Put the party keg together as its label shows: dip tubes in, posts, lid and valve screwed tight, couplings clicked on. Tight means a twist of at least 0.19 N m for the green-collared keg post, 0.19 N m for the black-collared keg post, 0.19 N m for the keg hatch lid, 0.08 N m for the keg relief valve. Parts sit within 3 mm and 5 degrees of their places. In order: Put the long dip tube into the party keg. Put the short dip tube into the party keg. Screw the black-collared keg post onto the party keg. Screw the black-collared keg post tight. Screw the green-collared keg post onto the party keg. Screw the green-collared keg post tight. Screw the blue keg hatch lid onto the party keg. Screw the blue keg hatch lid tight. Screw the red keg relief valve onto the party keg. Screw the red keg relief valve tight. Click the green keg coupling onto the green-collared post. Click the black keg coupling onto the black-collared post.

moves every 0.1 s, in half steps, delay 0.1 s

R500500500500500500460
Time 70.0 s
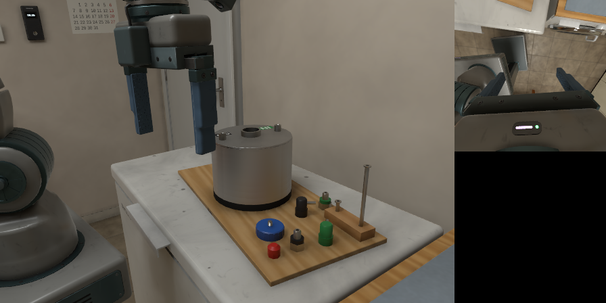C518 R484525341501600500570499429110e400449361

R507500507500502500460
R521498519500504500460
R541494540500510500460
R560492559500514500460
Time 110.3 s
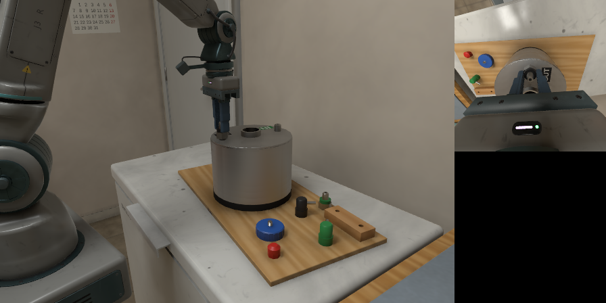C518 R496551446501600500461500592025e441454388

R500500500500608500500
R500500500500610500500
R500500500500610500500
R500500500500612500500
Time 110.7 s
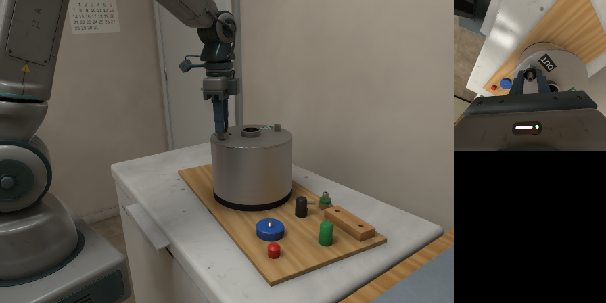C518 R496551446501600500537499593025e440453390

R500500500500612500500
R500500500500610500500
R500500500500610500500
R500500500500612500500
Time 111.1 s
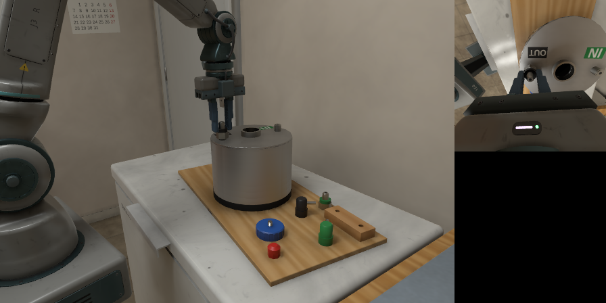C518 R496551446501600501593499536025e438453391

R500500500498612500500
R500500500498610500500
R500500500500610500500
R500500500500610500500
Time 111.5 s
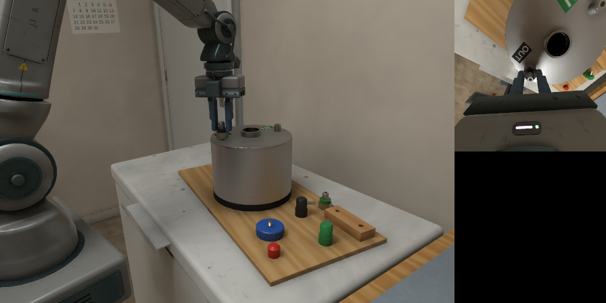C518 R496551446501600500590499456025e437453393

R500500500500612500500
R500500500500612500500
R500500500500610500500
R500500500500610500500
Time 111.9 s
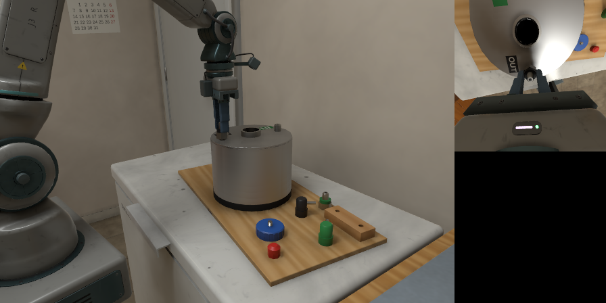C518 R496551446500600500529500404025e435453395

R500500500500610500500
R500500500500612500500
R500500500500612500500
R500500500500610500500
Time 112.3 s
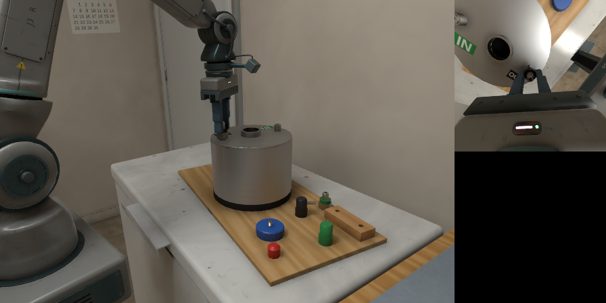C518 R496551446500600500449501414025e434453397

R500500500500610500500
R500500500500612500500
R500500500500612500500
R500500500500610500500
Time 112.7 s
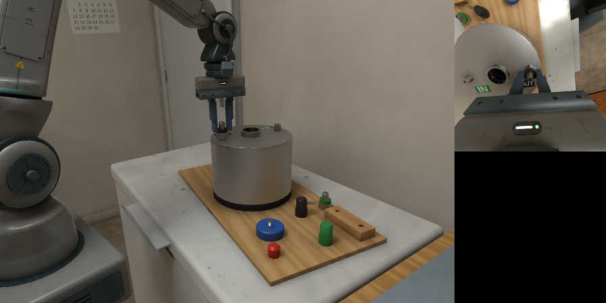C518 R496551446501600501401501489025e432454399

R500500500500610500500
R500500500500608500500
R500500500500574500500
R500500500500530500500
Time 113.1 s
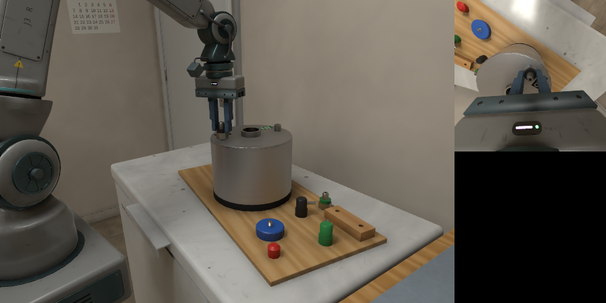C518 R495551446501600501418500557025e430454400

hold
hold
R502500500500500500510
hold
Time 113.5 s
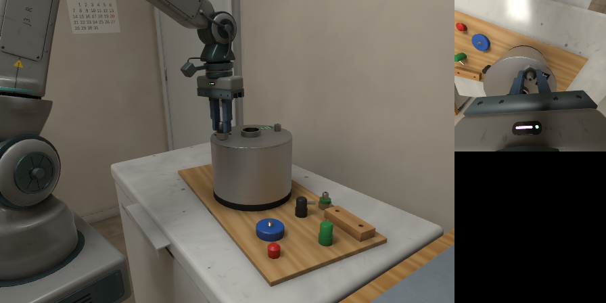C518 R495551446501600501426500567025e430454401

R500500500
hold
R500500500500488500500
R500500500500462500500
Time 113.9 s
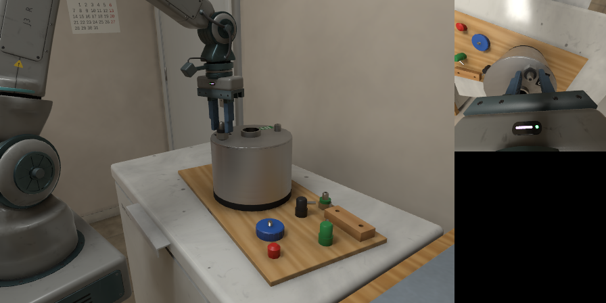C518 R496551446501600501424500565035e430454401

R500500500500434500500
R500500500500410500500
R500500500500394500500
R500498500500390500500
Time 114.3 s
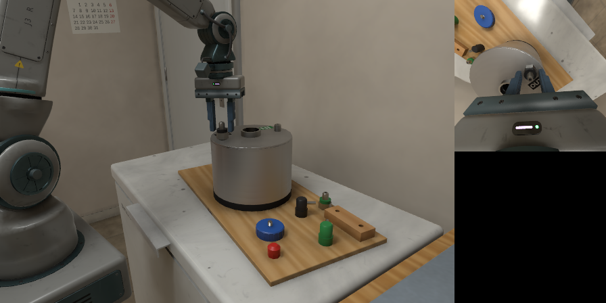C518 R496551446501600501402501518035e431454400

R500498498500390500500
R500500498500388500500
R500502500498388500500
R500500500500390500500
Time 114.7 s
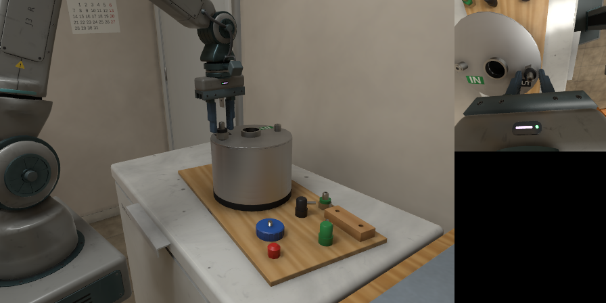C518 R495551446501600500427501432035e433453397

R500500500500390500500
R500500498500390500500
R500500500500388500500
R500500500500388500500
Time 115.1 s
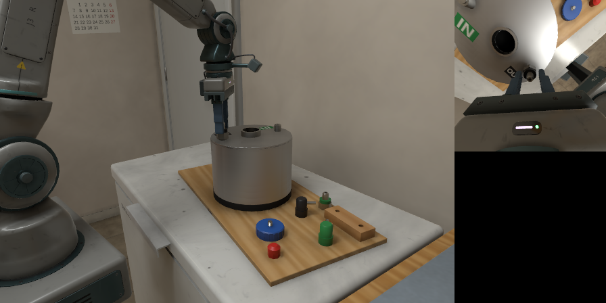C518 R495551446501600500489500401035e434453396

R500498500500390500500
R500498500500390500500
R502500500500388500500
R502500500500388500500
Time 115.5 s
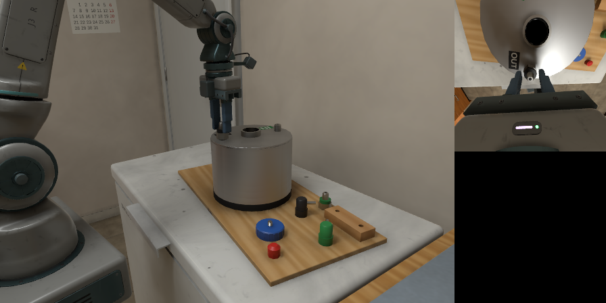C518 R496551446501600500574500432035e436453393

R500500500500390500500
R498500500500390500500
R500500500500390500500
R500500500500388500500
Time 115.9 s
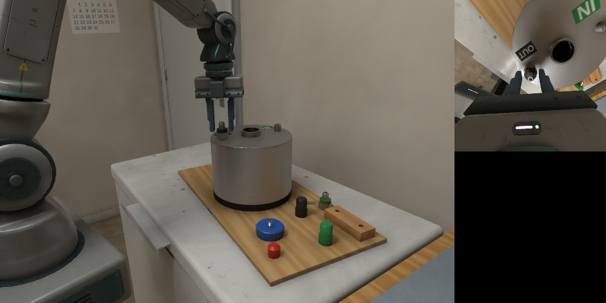C518 R495551446501600500600499498035e437453392

R500500500500388500500
R500500500500390500500
R500500500500390500500
R500500500500388500500
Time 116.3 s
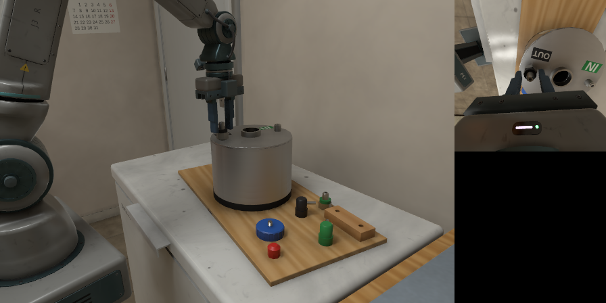C518 R496551446501600500570499572035e439453391

R500500500500388500500
R500500500500390500500
R500500500500390500500
R500500500500390500500
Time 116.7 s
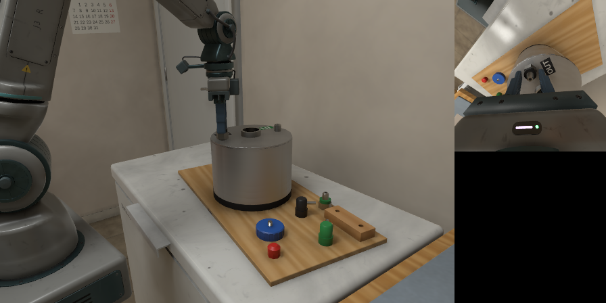C518 R496551446501600500494500600035e441454389

R500500500500406500500
R500500500500448500500
hold
hold
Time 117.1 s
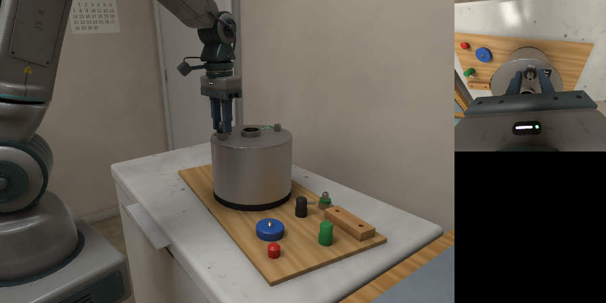C518 R496551446501600500444501583035e442454388

R500500500500500500464
hold
hold
hold
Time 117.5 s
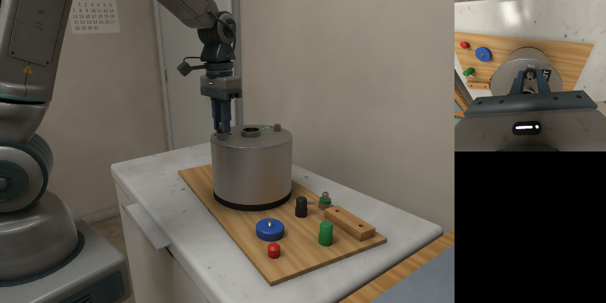C518 R496551446501600500444501583025e442454388

R500500500500502500500
R500500500500524500500
R500500500500554500500
R500500500500580500500
R500500500500598500500
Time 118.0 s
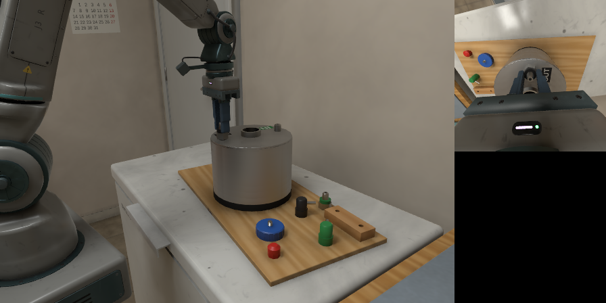C518 R496551446501600500461501592025e442454388

R500500500500608500500
R500500500500612500500
R500500500500612500500
R500500500500610500500
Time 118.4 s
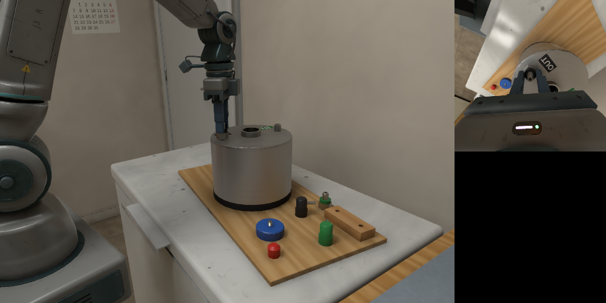C518 R496551446500600500536500593025e440453390

R500500500500610500500
R500500500500610500500
R500500500500612498500
R500500500500612498500
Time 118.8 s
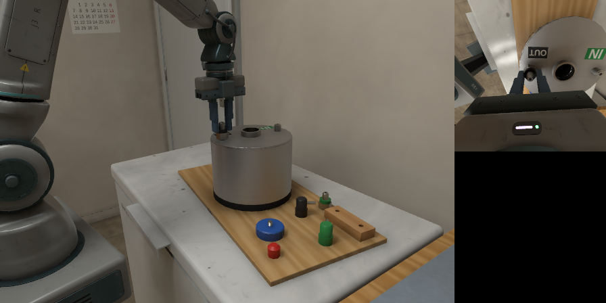C518 R496551446500600500593500537025e439453391

R500500500500610500500
R500500500500610500500
R500500500500612500500
R500500500500612500500
